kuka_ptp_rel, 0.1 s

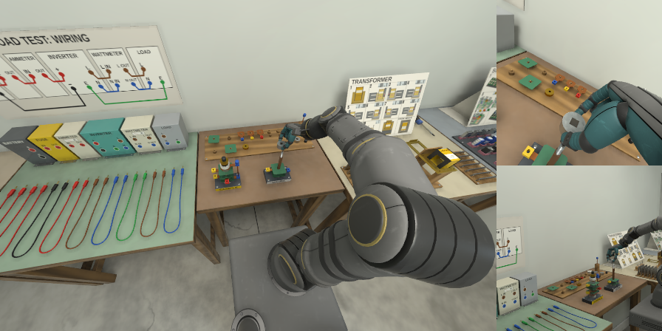R joints -17 -12 -41 121 35 45 -36, 426 -54 178, 1 39 -92, 100 -2 0, 16, tips 12 20 104, 13 59 105, 5 38 53. Torso joints 476. Base. Head -10 52. Camera 12 145 613, 61 -11 -79, -17 -99 0

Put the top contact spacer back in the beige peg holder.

PTP_REL {A1 0.63, A2 6.60, A3 0.02, A4 -3.02, A5 6.76, A6 0.69, A7 -4.04}
GRIP(0.6)
